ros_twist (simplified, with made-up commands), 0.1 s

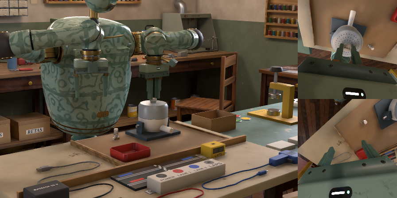R 444 -244 195, 1 0 -100, 37 93 0, 85. L 480 9 164, 0 0 -100, 1 -100 0, 24. Base. Camera 1870 -1165 533, -75 62 -21, 64 77 1

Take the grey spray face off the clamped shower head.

right_twist: {linear: {x: 0.006, y: 0.014, z: -0.006}, angular: {x: 0.00, y: 0.01, z: -0.17}}
right_gripper: {position: 0.085}
left_twist: {linear: {x: 0.023, y: 0.019, z: 0.130}, angular: {x: 0.00, y: 0.00, z: 0.00}}
left_gripper: {position: 0.000}
cmd_vel: {linear: {x: 0.000, y: 0.000}, angular: {z: 0.00}}
